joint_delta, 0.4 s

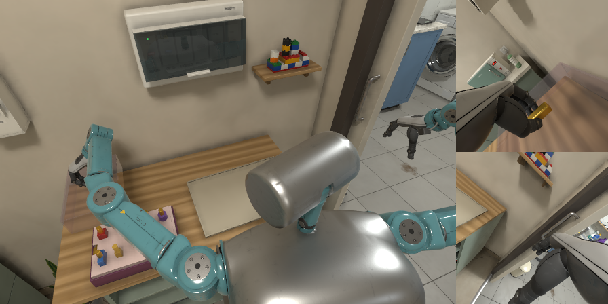R joints 134 96 -74 115 95 -98 20, 398 -463 256, 0 0 -100, 100 0 0, 96, tips 15 -12 123, 21 106 124, 4 106 125. L joints 112 50 -91 43 52 -97 87, 595 619 123, 0 0 -100, 15 -99 0, 11, tips 15 -35 123, 24 -60 125, 6 -61 125. Torso joints 177. Base. Camera -146 208 826, 74 -12 -66, -19 -98 -3

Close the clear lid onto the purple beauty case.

R500501500500500500500500 L581481514473471448420489t502483494i499509497m500507497 B500500500
